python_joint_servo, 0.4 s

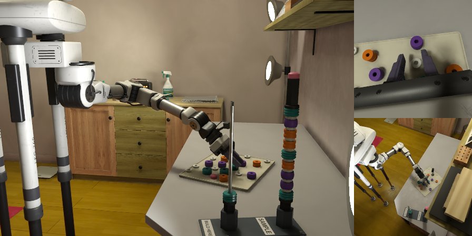R joints -71 85 107 110 123 31 -31, 825 58 58, 67 -31 -67, -41 -91 1, 35. Torso joints 671. Base. Camera 583 -1172 499, 0 98 -21, 100 -1 -1
arm.servo_j([-1.239, 1.488, 1.860, 1.912, 2.144, 0.549, -0.537])
arm.gripper.move(0.035)
torso.move(0.671)
base.move(0.000, 0.000, 0.000)

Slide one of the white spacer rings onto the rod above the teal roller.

arm.servo_j([-1.237, 1.434, 1.886, 1.887, 2.198, 0.539, -0.534])
